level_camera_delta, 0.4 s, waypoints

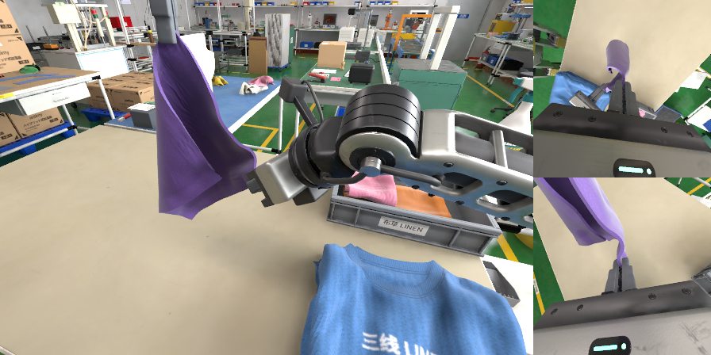R -14 225 310, -53 66 54, 70 -2 72, 3. L -125 23 361, -5 100 2, 5 -2 100, 3. Base. Head 20 34. Camera 447, 0 57 82, 100 0 0

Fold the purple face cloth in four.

R520480470483496482497 L480515480493513478497 B500500500 E499502
